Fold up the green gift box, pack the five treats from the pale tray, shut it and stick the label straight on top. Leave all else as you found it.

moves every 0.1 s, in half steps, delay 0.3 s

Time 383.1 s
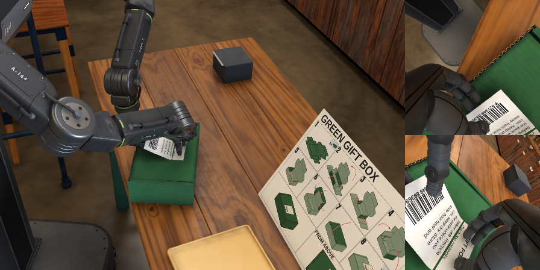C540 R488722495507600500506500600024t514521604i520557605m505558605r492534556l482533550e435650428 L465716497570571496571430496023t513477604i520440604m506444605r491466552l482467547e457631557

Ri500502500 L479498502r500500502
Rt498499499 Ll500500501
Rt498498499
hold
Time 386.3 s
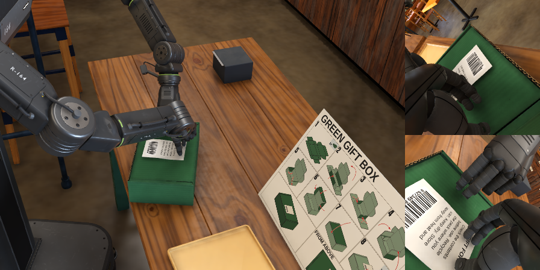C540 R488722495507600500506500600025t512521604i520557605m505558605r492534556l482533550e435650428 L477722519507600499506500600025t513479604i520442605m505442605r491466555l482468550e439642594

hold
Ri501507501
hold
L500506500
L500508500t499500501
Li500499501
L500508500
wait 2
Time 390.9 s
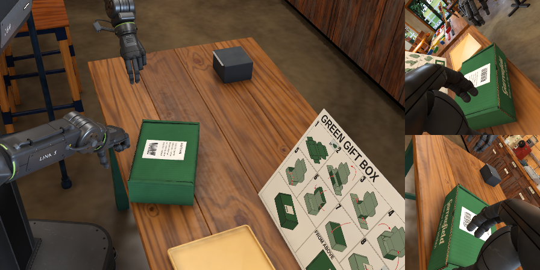C540 R447700461508599510541488591053t513507605i520572606m505572605r492534556l482533550e397633382 L449695547508599486462515591055t512494605i520427606m505427606r491466555l482468550e408619627

R486488470502508500500
hold
hold
hold
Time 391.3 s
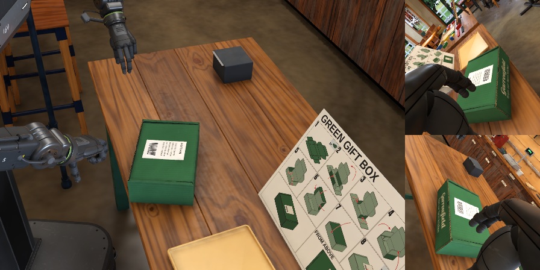C540 R438693446509599514554483583069t513498605i520580606m505580605r492534556l482533550e381614374 L444691551508598484456518588071t512503605i520420606m505420605r491466555l482468550e399611630

hold
hold
L496500499
L498502500
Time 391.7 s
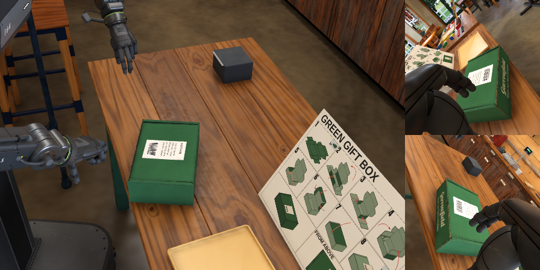C540 R438693445509599514554483582070t513498605i520581606m505581605r492534556l482533550e380613374 L444692551507598484456518588071t512503605i520420606m505419606r491466555l482468550e399611630

hold
hold
hold
hold
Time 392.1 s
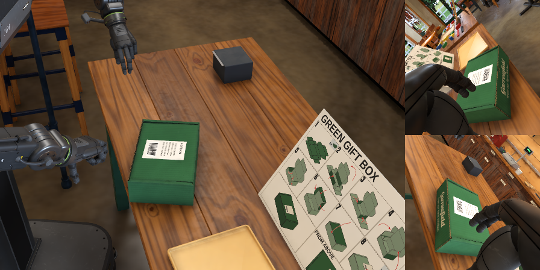C540 R438693445509599514554483582070t513498605i520581606m505581605r492534556l482533550e380613374 L444692551507598484456518588071t512503605i520420606m505419606r491466555l482468550e399611630

hold
hold
hold
hold
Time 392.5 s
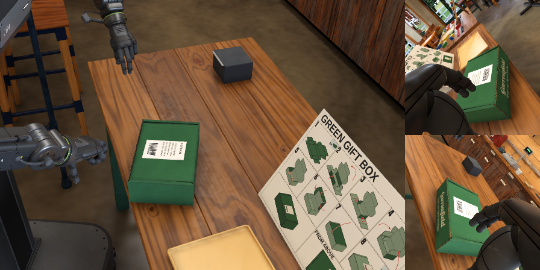C540 R438693445509599514554483582070t513498605i520581606m505581605r492534556l482533550e380613374 L444692551507598484456518588071t512503605i520420606m505419606r491466555l482468550e399611630

hold
hold
hold
hold
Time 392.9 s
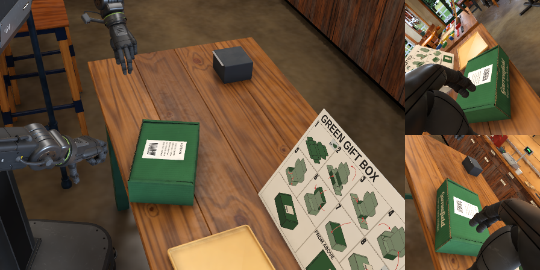C540 R438693445509599514554483582070t513498605i520581606m505581605r492534556l482533550e380613374 L444692551507598484456518588071t512503605i520420606m505419606r491466555l482468550e399611630

done
